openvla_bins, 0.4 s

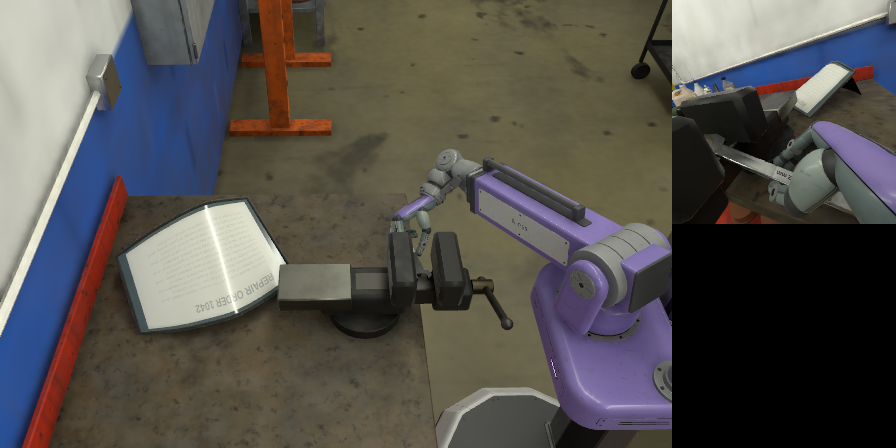R 175 62 1443, 3 99 -10, -100 2 -7, 19, tips 15 30 122, 24 63 123, 6 64 123, -8 31 79, -18 32 71. Camera 1165, -1 -68 -73

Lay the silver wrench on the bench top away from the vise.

128 128 128 128 128 128 4 129 139 124 127 122 127 128 124 126 128 128 126 129 127 126
